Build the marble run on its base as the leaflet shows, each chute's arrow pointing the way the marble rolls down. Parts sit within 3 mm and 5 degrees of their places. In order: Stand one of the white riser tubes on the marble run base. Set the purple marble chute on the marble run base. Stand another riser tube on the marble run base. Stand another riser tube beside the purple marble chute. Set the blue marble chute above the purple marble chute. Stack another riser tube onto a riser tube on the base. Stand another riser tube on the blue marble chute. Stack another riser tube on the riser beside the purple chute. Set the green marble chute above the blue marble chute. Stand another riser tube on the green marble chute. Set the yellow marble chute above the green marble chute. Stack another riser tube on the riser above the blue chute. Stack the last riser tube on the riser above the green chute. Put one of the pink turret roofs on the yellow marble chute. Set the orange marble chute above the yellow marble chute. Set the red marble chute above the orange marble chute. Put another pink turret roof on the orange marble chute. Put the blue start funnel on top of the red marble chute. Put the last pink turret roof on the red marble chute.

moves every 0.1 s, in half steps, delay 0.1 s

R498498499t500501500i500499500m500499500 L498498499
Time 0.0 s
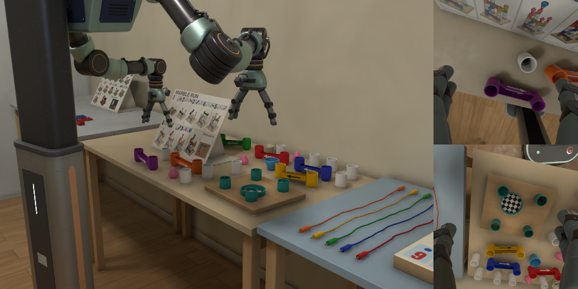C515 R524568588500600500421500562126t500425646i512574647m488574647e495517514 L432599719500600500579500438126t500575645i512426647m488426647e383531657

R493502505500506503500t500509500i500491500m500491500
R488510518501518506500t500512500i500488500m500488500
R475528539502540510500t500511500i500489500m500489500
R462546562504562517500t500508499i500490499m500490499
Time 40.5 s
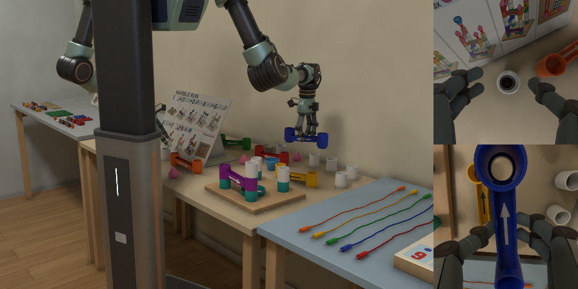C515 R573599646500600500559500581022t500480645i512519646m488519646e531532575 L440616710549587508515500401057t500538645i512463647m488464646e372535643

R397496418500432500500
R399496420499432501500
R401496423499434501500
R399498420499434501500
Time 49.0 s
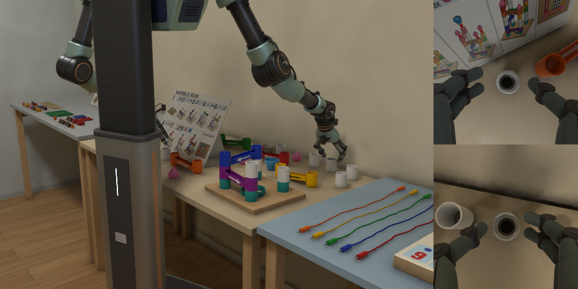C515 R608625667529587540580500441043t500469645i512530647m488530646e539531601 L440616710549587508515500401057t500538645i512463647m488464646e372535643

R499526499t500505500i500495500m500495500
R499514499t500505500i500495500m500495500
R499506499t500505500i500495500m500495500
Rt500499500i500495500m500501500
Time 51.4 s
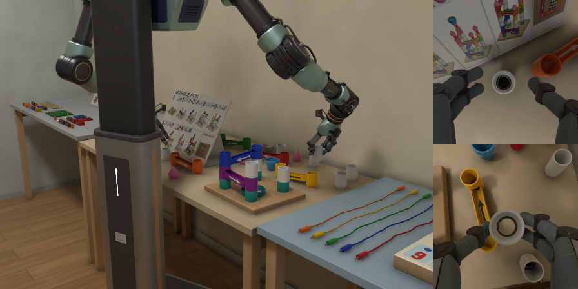C515 R583607632469587538577500563032t500476645i512524647m488525646e547519566 L440616708549587508515500401057t500538645i512463647m488464646e372535642

R449466429500418500500
R449466429500418500500
R448466428499416501500
R449468432499420501500
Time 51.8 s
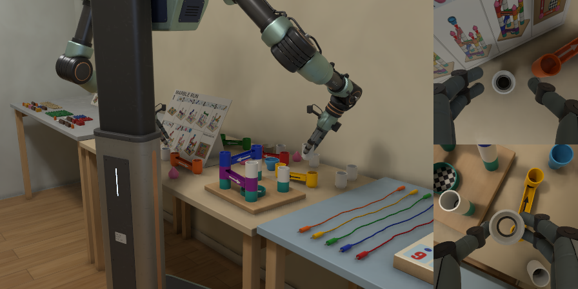C515 R573600617453587514529500596032t500476645i512524647m488525646e549514560 L440616708549587508515500401057t500538645i512463647m488464646e372535642

R452470438499428501500
R462476454500446500500
R474482467500462500500
R488492484499480501500
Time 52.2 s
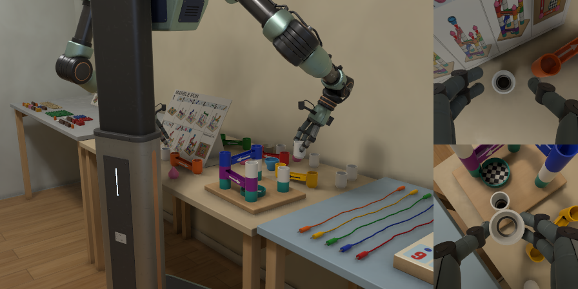C515 R565596607451587494488500599032t500476645i512524647m488525646e549510555 L440616708549587508515500401057t500538645i512463647m488464646e372535642

R496496496
hold
hold
hold
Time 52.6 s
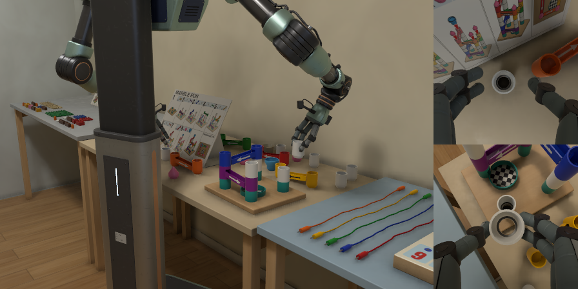C515 R565595606451587492485501599032t500476645i512524647m488525646e549510555 L440616708549587508515500401057t500538645i512463647m488464646e372535642

R483504497
R466510496501500499500
R449516493
R442522492501500499500
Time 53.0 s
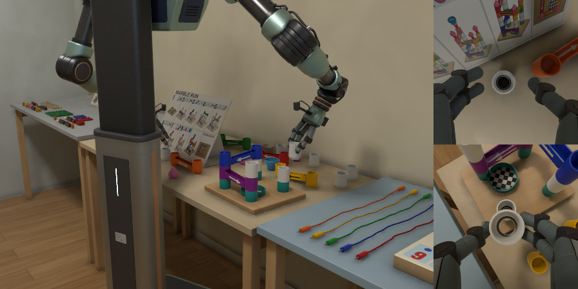C515 R559597605451587492485500599032t500476645i512524647m488525646e546510553 L440616708549587508515500401057t500538645i512463647m488464646e372535642

R454528492
R473530495
R489526500
R496520501
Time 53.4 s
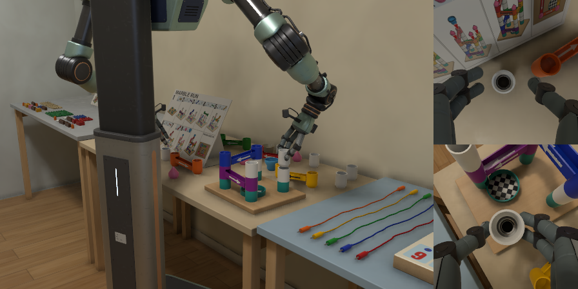C515 R552603604451587493485500599032t500476645i512524647m488525646e541514552 L440616708549587508515500401057t500538645i512463647m488464646e372535642

R500516500
R499514499
hold
hold
